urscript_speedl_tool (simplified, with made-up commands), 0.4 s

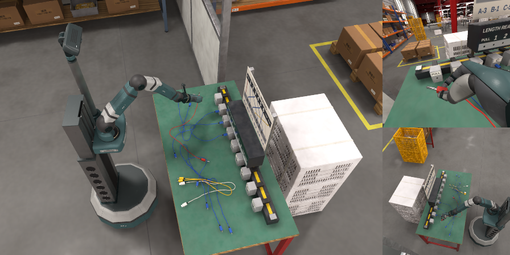R 18 1741 1594, 15 69 71, 95 9 -29, 2, tips 15 35 125, 17 58 125, 6 45 62. Base. Camera 1874, -2 80 60, 100 2 0

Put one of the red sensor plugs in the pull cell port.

speedl(in_tool([0.005, 0.007, 0.033, 0.08, 0.44, 1.23]), a=5)
rq_move(255)
set_thumb([0.004, 0.018, -0.008])
set_index([0.003, -0.016, -0.007])
set_middle([0.000, 0.000, 0.000])
set_base([0.000, 0.000, 0.000])
